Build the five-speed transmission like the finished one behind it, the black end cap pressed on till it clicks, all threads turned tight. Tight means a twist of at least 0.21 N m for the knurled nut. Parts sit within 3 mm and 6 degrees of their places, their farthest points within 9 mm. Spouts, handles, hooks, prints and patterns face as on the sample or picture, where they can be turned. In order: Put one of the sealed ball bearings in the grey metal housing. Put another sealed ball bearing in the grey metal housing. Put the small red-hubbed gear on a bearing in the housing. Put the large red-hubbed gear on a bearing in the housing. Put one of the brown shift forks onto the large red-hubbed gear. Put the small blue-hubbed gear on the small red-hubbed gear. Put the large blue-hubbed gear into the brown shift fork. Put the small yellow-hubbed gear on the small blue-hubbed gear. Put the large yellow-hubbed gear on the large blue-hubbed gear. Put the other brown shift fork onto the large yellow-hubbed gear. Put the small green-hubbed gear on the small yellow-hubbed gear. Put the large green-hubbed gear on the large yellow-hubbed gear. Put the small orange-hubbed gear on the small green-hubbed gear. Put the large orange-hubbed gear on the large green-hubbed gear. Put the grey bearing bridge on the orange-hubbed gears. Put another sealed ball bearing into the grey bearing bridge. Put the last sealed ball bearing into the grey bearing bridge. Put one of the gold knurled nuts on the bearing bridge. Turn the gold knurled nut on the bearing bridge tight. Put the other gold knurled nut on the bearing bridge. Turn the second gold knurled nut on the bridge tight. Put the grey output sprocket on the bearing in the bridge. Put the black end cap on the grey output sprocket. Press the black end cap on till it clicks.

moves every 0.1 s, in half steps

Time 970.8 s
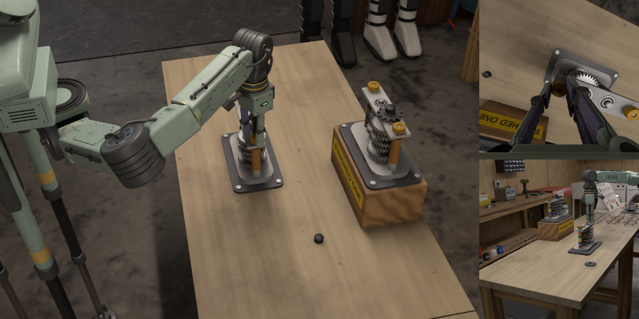C542 R502721517500600500459500591026e445673448

R500498500502614500500e500504498
R500498500500614500500
R500498500500616500500e502504500
R500498500500616500500
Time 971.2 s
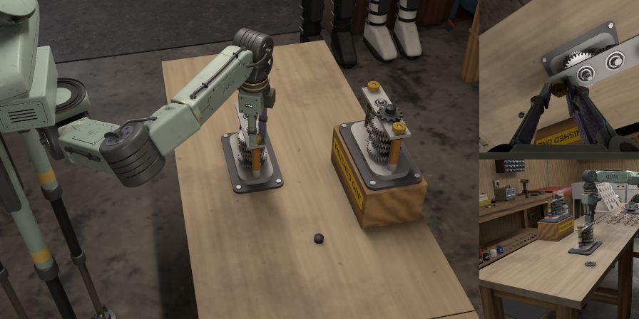C542 R501721517500600500539500592026e444672448

R500498500500614500500e502506498
R500498500500612498500
R500498500500612500500e500504498
R500498500500614500500
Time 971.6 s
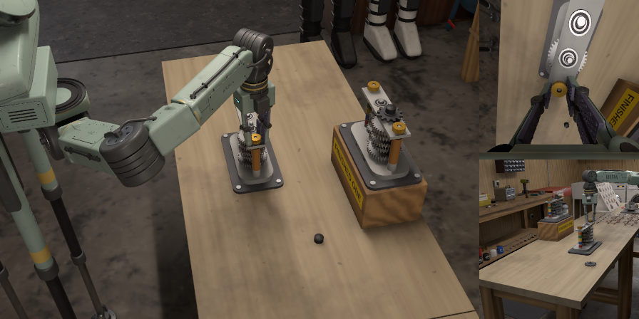C542 R501721517500600500594500535026e444672448

R500498500500614500500
R500498500500608500500e487476504
R500498500500570500500
R500498500500526500500
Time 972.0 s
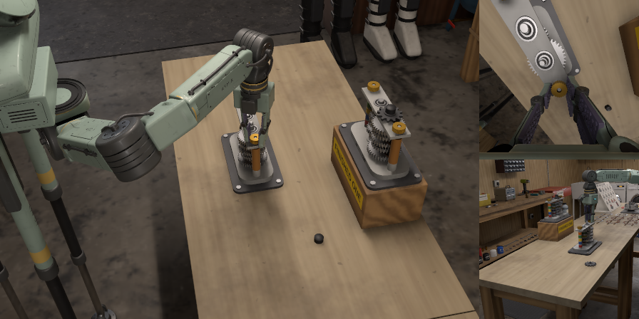C542 R501721517500600500594500466026e443669449

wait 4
R500496500
hold
hold
R500496500500500500510
R500496500500500498508
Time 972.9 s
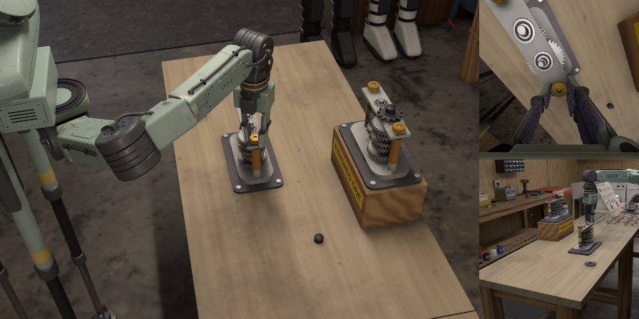C542 R501720517500600500593500464028e443669449

hold
R500500500500500500500
R500500500500476502500
R500500500500432500500
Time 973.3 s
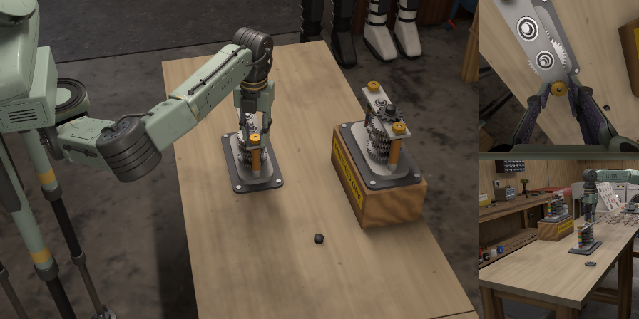C542 R501720517500600500597500476034e443669449

R500500500500398500500
R500502500500388500500e521544493
R500500502500386500500
R498500500498388500500
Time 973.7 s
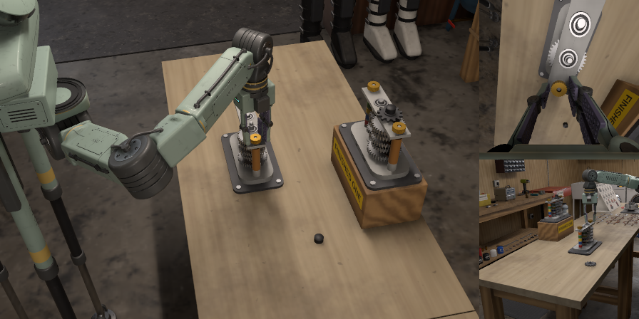C542 R501720517500600501584500554034e447679447

R500500500498388500500e510522500
R500502500500388500500e500500500
R500500500500388500500e498492502
R500500500500386500500e498494502
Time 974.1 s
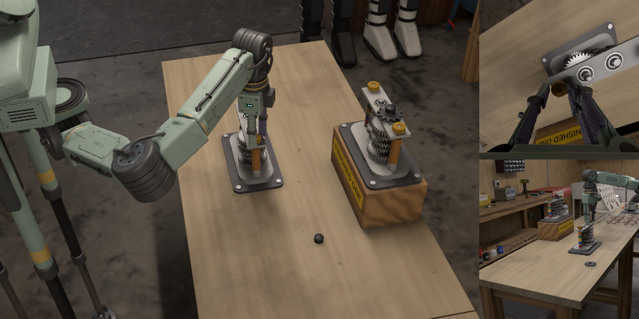C542 R501720517500600500518500598034e448681447

R500500500500386500500e504508501
R500500500500386500500e500498500
R500500500500386500500e502504500
R500500500498386498500e496494499
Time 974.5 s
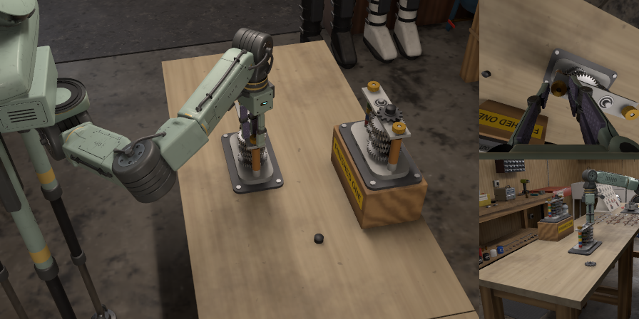C542 R501720517500600500440500580034e448681447

R500500500500386500500e500502500
R500498500500386500500e496492499
R500500500500384500500e500500500
R500500500500388500500e502502500
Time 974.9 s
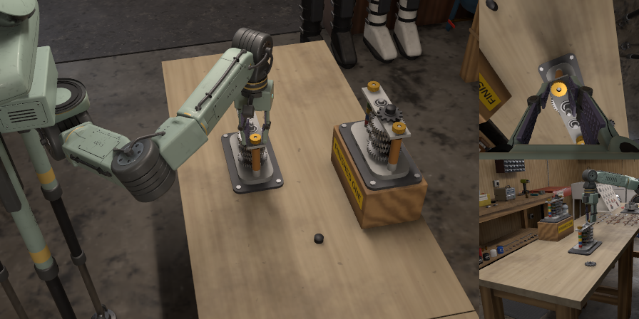C542 R501720517500600500401500511034e448681447

R500500500500388500500e500500500
R500500500500386500500e502508498
R500500500500386500500e498498500
R500500500500386500500e500500500
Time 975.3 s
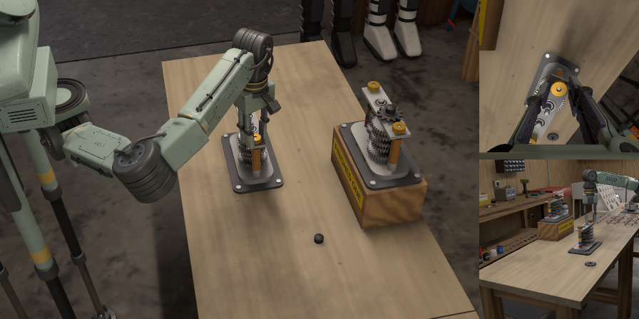C542 R501720517500600500424500435034e449681447

R500500500500386498500e496488501
R500500500500386498500e500504498
R500500500500388500500e500500500
R500500500500386500500e502504500
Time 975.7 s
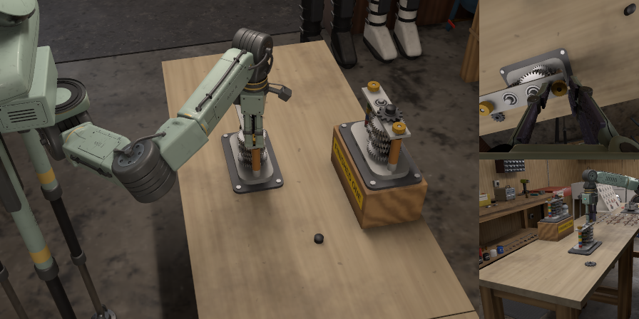C542 R501720517500600500497500400034e448681447

R500500500500386500500e508516501
R500500500500388500500
R502500500500412500500e512528500
R500500500500456500500
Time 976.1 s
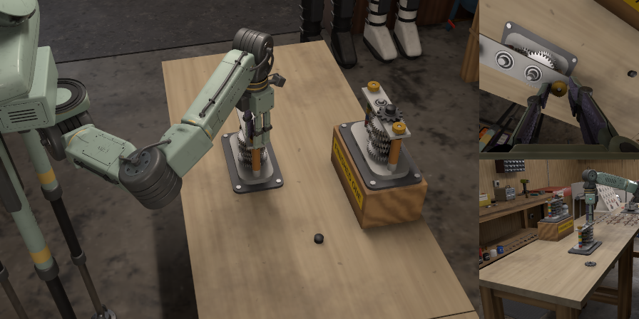C542 R502720517500600500562501422034e451686447

hold
hold
R500500500500500500482
R500500500
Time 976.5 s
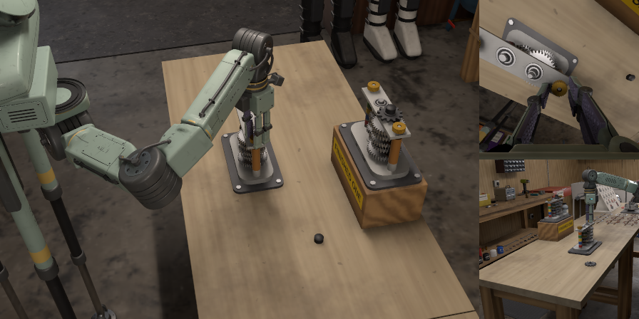C542 R501720517500600500564500423033e451686447

hold
hold
hold
hold
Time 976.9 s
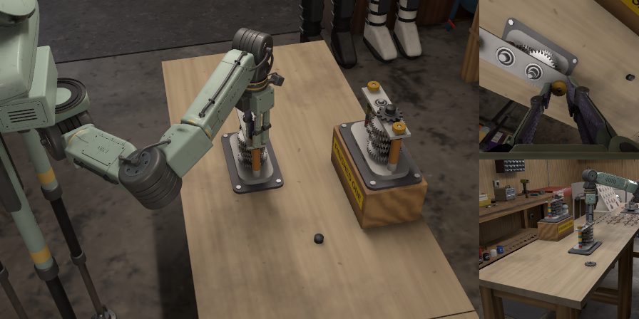C542 R501720517500600500563500423026e451686447

hold
hold
R500500500500526500500
R500500500500570500500e490478498
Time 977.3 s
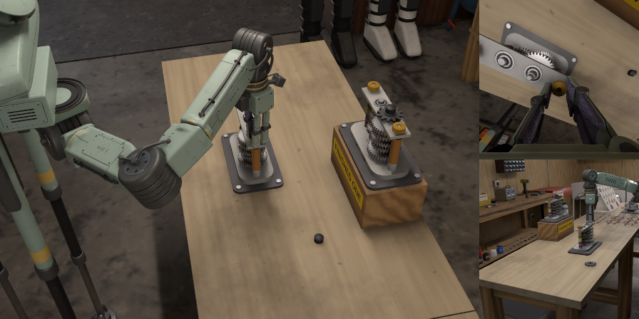C542 R501720517500600500553500415026e450686447

R500500500500600500500
R500500500500612500500e482460501
R500500500500614500500
R500500500500614500500e481456505
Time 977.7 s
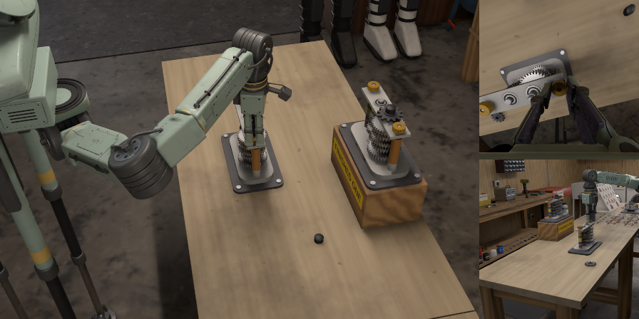C542 R501720517500600500476500403026e447679447

R500500500500616500500
R500500500500614500500e491478503
R500500500500614500500
R500500500500612500500e500500500
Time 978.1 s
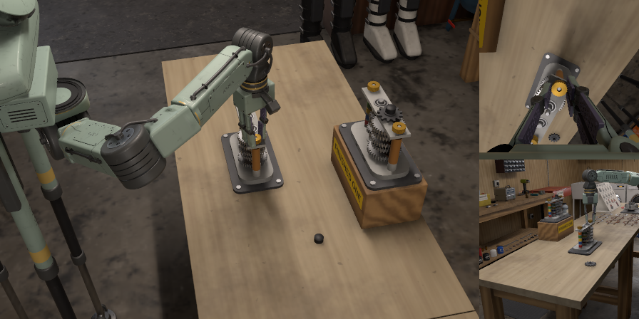C542 R502720517500600500412500452026e445673448

R500500500500612500500
R500500500500614500500e500504498
R500500500502616500500
R500500500502614500500e502506498
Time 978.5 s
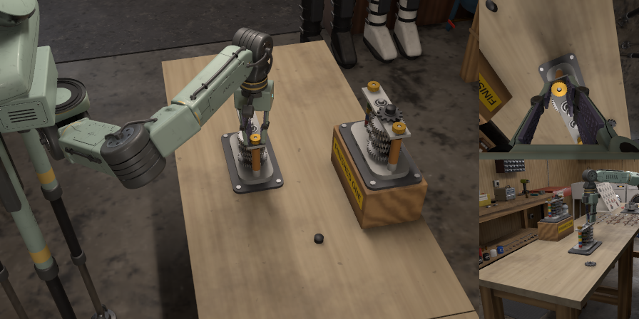C542 R502720517500600500405500531026e444672448

R498500500500614500500
R500500500500614500500e502504500
R498500500500612500500
R500500500500612500500e502504500
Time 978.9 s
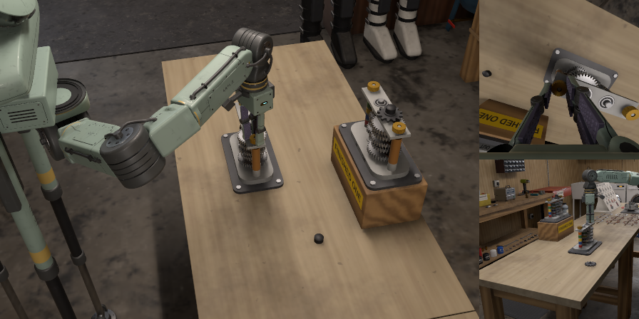C542 R502720517500600500459500591026e444672448

R500500500502616500500
R500500500502614500500e502506498
R500500500500614500500
R500500502502614500500e502506498
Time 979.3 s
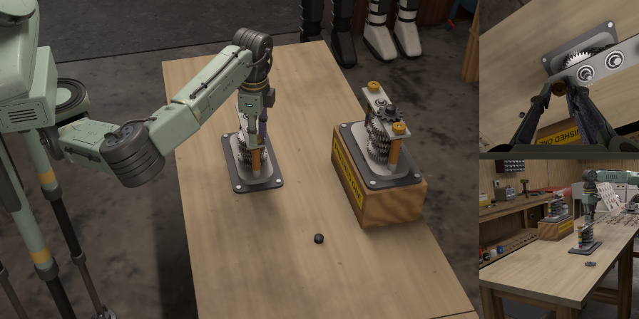C542 R501720517500600500539500592026e444672448

R500498502502612500500e500500500
R500498500502614500500e502506498
R500498500500614500500e500502498
R500498500500612500500e504508499
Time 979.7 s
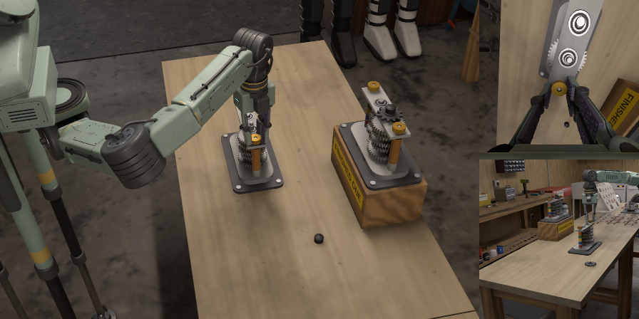C542 R501720517500600500594500535026e445673448

R500498500500612500500
R500498500500616500500
R500498500500592500500
R500498500500544500500
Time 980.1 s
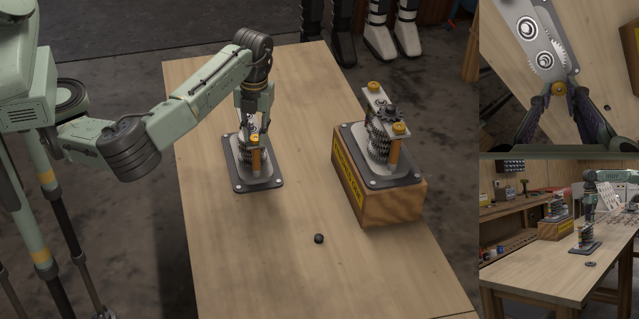C542 R501720517500600500594500466026e443669448

hold
hold
R500498500500500500510
R500498500500500500508
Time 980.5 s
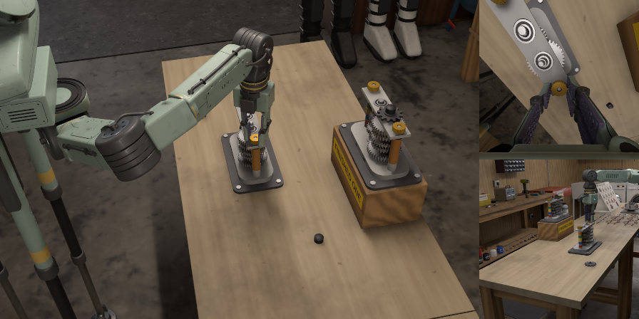C542 R501720517500600500593500464031e443668449

hold
hold
R500500500500492500500
R500500500500454500500
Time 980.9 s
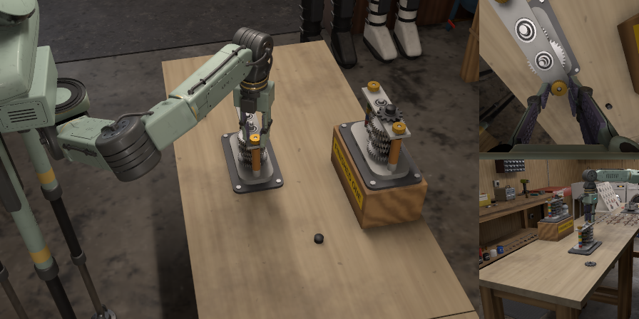C542 R501720517500600500595500469034e443669449

R500500500500412500500e513534492
R500502500500390500500
R500502500500388500500e519540495
R500500502500386500500
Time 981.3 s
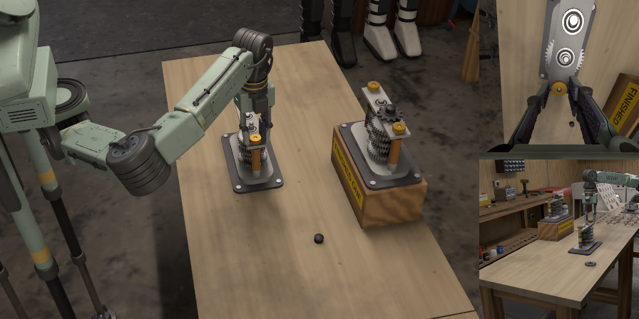C542 R501720517500600500590500544034e446677447

R500500500500386500500e516536499
R500500500500386500500e504508501
R500500500500388500500e502502500
R500498500498386498500e500498500
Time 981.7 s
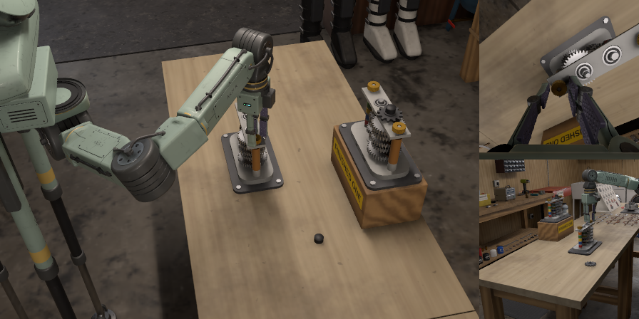C542 R501720517500600500528500596034e448681447

R500502500500386500500e502502500
R500500500500388500500e502504500
R500500500500388500500e500500500
R500500500500386500500e500500500
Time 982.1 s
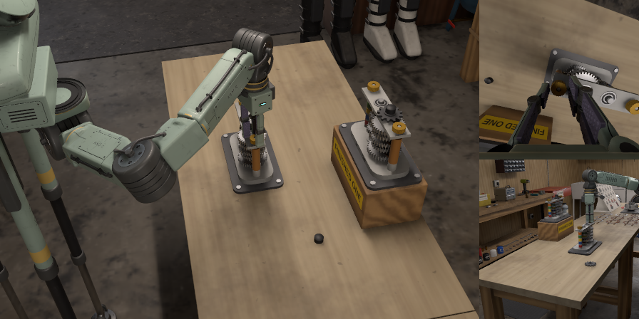C542 R501720517500600500449500586034e448681447

R500500500500386500500e498492502
R500500500500386498500e502504500
R500500500500386498500e498496500
R500500500500386500500e502504500
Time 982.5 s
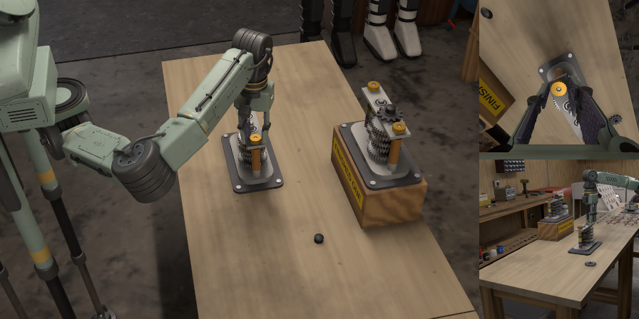C542 R501720517500600500402500521034e448681447

R500500500498386500500e500498502
R500500500500386500500e500502500
R500500500500388500500e498494500
R500500500500386500500e500498500
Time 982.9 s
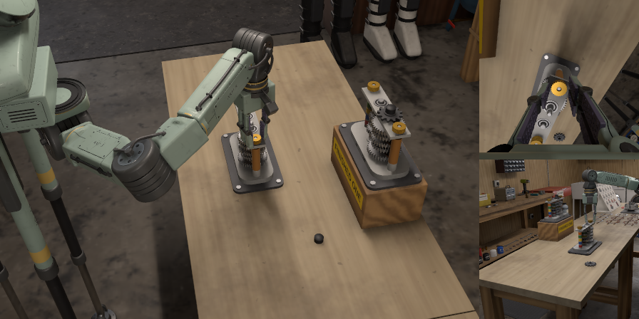C542 R501720517500600500419500442034e448681447

R500500500500388500500e502504500
R500500500500388500500e498498500
R500500500500386498500e500506498
R500500500500386498500e498498500
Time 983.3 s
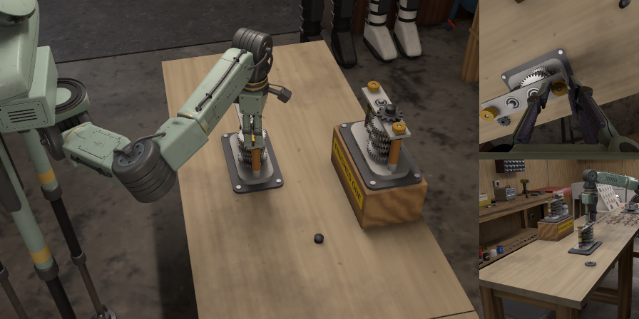C542 R501720517500600500487500401034e448681447

R500500500500388500500e502504500
R500498500500386500500e510518502
R500500500500392500500
R500502500500432500500
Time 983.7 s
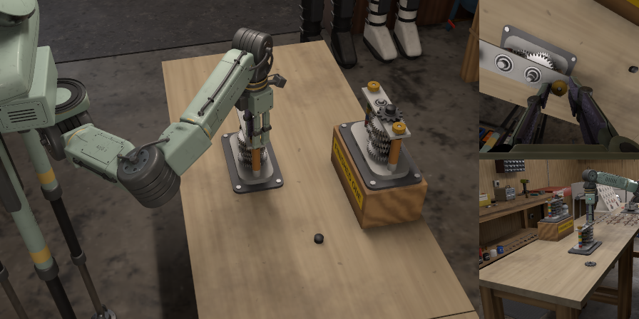C542 R501720517500600500560500420034e450685447

R500500500500474500500
hold
R500500500500500500482
hold
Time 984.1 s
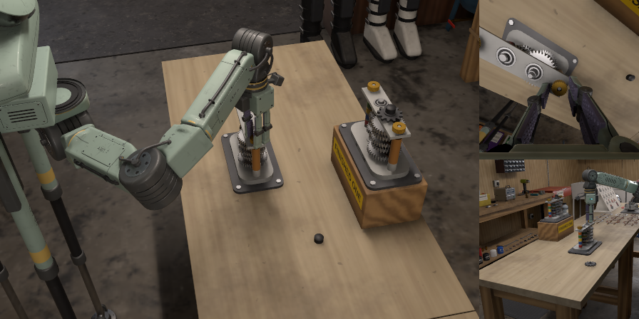C542 R501720517500600501564500423032e451686447

hold
hold
hold
hold
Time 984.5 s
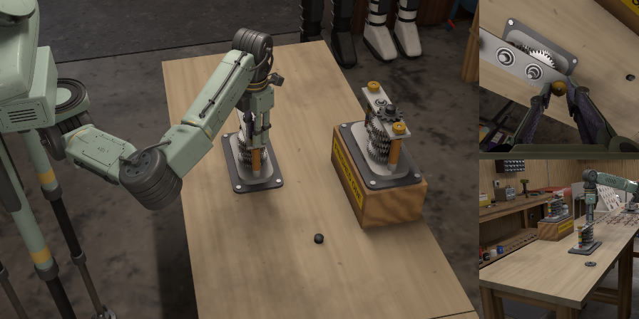C542 R501720517500600500563500423026e451687447

R500500500500508500500e496490499
R500500500500546500500e492478501
R500500500500586500500
R500500500500608500500e486464502
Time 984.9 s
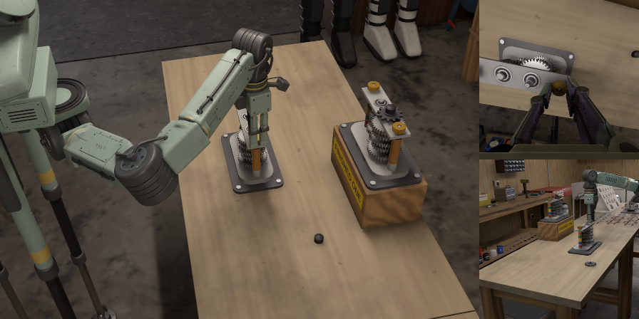C542 R501720517500600500526500404026e449683447

R500500500500612500500e481456503
R500500500500612500500
R500500500500612500500e483458505
R500500500500614500500
